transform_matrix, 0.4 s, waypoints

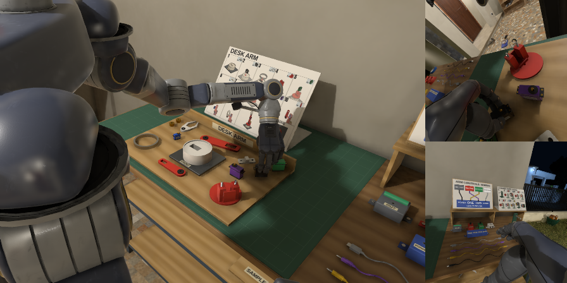R 380 -331 329, 29 53 -79, 95 -3 32, 96, tips 15 -12 123, 21 106 124, 4 106 125, -13 107 122, -28 104 102. L 497 316 48, 0 0 -100, 18 98 0, 16, tips 15 -30 124, 24 -61 126, 6 -61 126, -10 -40 61, -21 -40 55. Base. Camera 169 -435 657, 18 82 -55, 98 -20 3
right matrix: -0.145 0.946 0.290 0.380 0.845 -0.034 0.534 -0.331 0.514 0.323 -0.795 0.329; gripper: 0.096; thumb: 0.015 -0.012 0.123; index: 0.021 0.106 0.124; middle: 0.004 0.106 0.125; ring: -0.013 0.107 0.122; little: -0.028 0.104 0.102
left matrix: -0.983 0.181 0.004 0.497 0.181 0.983 0.003 0.316 -0.003 0.004 -1.000 0.048; gripper: 0.016; thumb: 0.015 -0.030 0.124; index: 0.024 -0.061 0.126; middle: 0.006 -0.061 0.126; ring: -0.010 -0.040 0.061; little: -0.021 -0.040 0.055
base: 0.000 0.000 0.000

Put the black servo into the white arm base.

right matrix: -0.148 0.945 0.290 0.380 0.848 -0.029 0.529 -0.331 0.509 0.324 -0.797 0.329
left matrix: -0.985 0.173 -0.002 0.498 0.173 0.985 -0.001 0.316 0.002 -0.001 -1.000 0.051; gripper: 0.001; thumb: 0.016 -0.041 0.121; index: 0.023 -0.055 0.124; middle: 0.006 -0.055 0.123; ring: -0.010 -0.041 0.057; little: -0.021 -0.039 0.053
base: 0.000 0.000 -0.001
